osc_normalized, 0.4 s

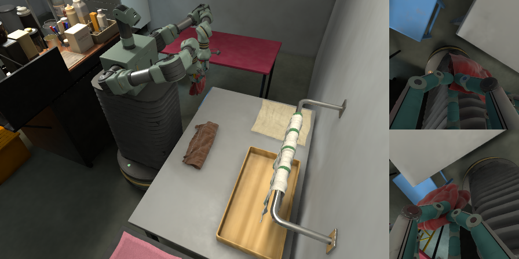R 334 128 888, 1 13 -99, -86 -50 -8, 15, tips 0 -15 144, -10 -4 140, -16 10 143. L 334 243 885, 1 -14 -99, 87 -49 8, 3, tips 0 9 145, 10 -5 143, -7 -6 145. Base. Camera 860 -952 1769, -31 61 -73, 91 41 -4

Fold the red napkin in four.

[0.204, -0.011, 0.092, -0.001, -0.077, 0.000, 0.84, 0.000, 0.000, 0.000, 0.000, 0.000, 0.000, 0.000, 0.000, 0.000, 0.199, -0.013, 0.096, 0.001, -0.074, 0.000, 1.00, 0.000, 0.000, 0.000, 0.000, 0.000, 0.000, 0.000, 0.000, 0.000, 0.000, 0.000, 0.000]
